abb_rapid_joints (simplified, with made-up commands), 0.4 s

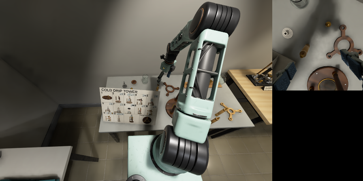R joints 19 49 10 91 -11 42 -42, 561 -113 917, -1 0 -100, 62 -79 0, 108. Torso joints 449. Base. Camera -8 133 1575, 58 -2 -82, -4 -100 0
MoveAbsJ [19.0,48.5,10.0,91.2,-11.4,41.7,-42.0], v10, fine, tool0;
g_MoveTo 107.6;
Set_torso [449.5];
Set_base [0.0,0.0,0.0];

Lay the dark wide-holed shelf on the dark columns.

MoveAbsJ [23.3,59.7,8.5,79.1,-11.1,42.1,-44.5], v300, fine, tool0;
Set_base [0.0,0.1,0.0];
